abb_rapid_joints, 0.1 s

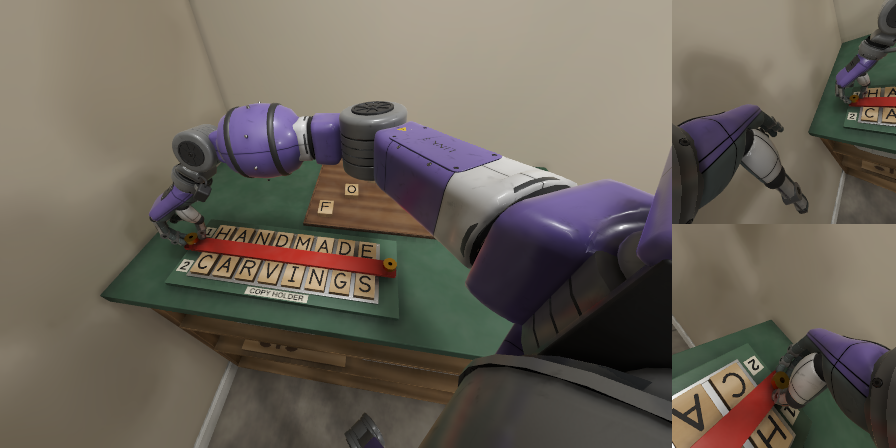R joints 109 25 -91 71 97 -49 -21, 611 -9 57, -1 0 -100, 46 89 0, 23, tips 14 26 125, 24 64 125, 6 63 126, -10 40 66. L joints 90 56 -30 132 66 -109 54, 445 221 247, 0 0 -100, -100 0 0, 96, tips 15 12 123, 21 -106 124, 4 -106 125, -13 -107 122. Torso joints 416. Base. Head -40 47. Camera 152 -51 447, 52 -44 -73, -64 -76 0
T_ROB_R: MoveAbsJ [109.3,24.9,-90.9,71.5,97.0,-48.5,-20.7], vmax, fine, tool0;
T_ROB_R: g_MoveTo 22.8;
T_ROB_R: Set_thumb [14.0,25.7,124.6];
T_ROB_R: Set_index [24.2,63.9,125.4];
T_ROB_R: Set_middle [6.1,63.3,125.6];
T_ROB_R: Set_ring [-9.9,40.2,65.7];
T_ROB_L: MoveAbsJ [89.5,56.1,-30.1,131.9,66.4,-109.4,53.9], vmax, fine, tool0;
T_ROB_L: g_MoveTo 96.0;
T_ROB_L: Set_thumb [15.0,12.0,123.1];
T_ROB_L: Set_index [21.1,-105.7,124.2];
T_ROB_L: Set_middle [4.0,-106.2,125.3];
T_ROB_L: Set_ring [-12.6,-106.9,121.5];
Set_torso [416.2];
Set_base [0.0,0.0,0.0];
Set_head [-40.1,47.1];

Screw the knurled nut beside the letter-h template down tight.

T_ROB_R: MoveAbsJ [112.6,26.8,-96.4,81.3,77.1,-45.0,17.0], vmax, fine, tool0;
T_ROB_R: g_MoveTo 6.8;
T_ROB_R: Set_thumb [16.0,38.7,121.6];
T_ROB_R: Set_index [23.2,61.9,124.4];
T_ROB_R: Set_middle [6.1,60.3,123.6];
T_ROB_R: Set_ring [-9.9,40.2,63.7];
T_ROB_L: MoveAbsJ [90.0,56.0,-30.0,131.8,66.5,-109.7,53.9], vmax, fine, tool0;
Set_torso [414.8];
